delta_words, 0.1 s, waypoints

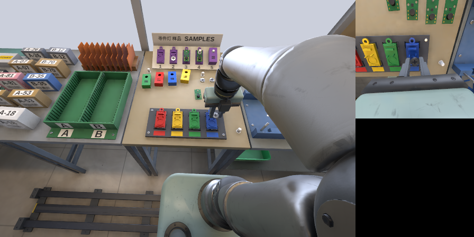R 142 450 310, 0 100 0, 100 0 4, 23. Camera 513, 0 84 54, 100 0 0

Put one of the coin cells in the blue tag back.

R left 7 down 8 near 13 cw 4 close 4
